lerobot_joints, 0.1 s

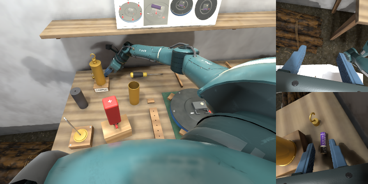R joints 66 33 -78 47 -63 49 -56, 661 -208 37, 37 60 -71, 78 -61 -11, 30. L joints 91 122 -88 125 -72 68 -35, 285 448 203, 40 -29 -87, -58 -82 1, 64. Torso joints 397. Base. Head -35 50. Camera 93 -44 520, 53 -37 -76, -57 -82 0
{"right_j1.pos": 65.9, "right_j2.pos": 33.1, "right_j3.pos": -77.8, "right_j4.pos": 47.2, "right_j5.pos": -63.0, "right_j6.pos": 48.6, "right_j7.pos": -55.9, "right_grip.pos": 27, "left_j1.pos": 90.9, "left_j2.pos": 122.2, "left_j3.pos": -87.9, "left_j4.pos": 124.8, "left_j5.pos": -71.8, "left_j6.pos": 68.2, "left_j7.pos": -35.4, "left_grip.pos": 58, "t1.pos": 396.5, "forward.pos": 0.0, "left.pos": 0.0, "turn_left.pos": 0.0, "pan.pos": -34.7, "tilt.pos": 49.7}

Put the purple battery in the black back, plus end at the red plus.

{"right_j1.pos": 66.0, "right_j2.pos": 32.5, "right_j3.pos": -77.7, "right_j4.pos": 46.5, "right_j5.pos": -62.9, "right_j6.pos": 48.8, "right_j7.pos": -56.3, "right_grip.pos": 24, "left_j1.pos": 90.9, "left_j2.pos": 122.2, "left_j3.pos": -87.9, "left_j4.pos": 124.8, "left_j5.pos": -71.7, "left_j6.pos": 68.2, "left_j7.pos": -35.5, "left_grip.pos": 58, "t1.pos": 396.5, "forward.pos": -0.1, "left.pos": 0.0, "turn_left.pos": 0.0, "pan.pos": -34.6, "tilt.pos": 49.7}
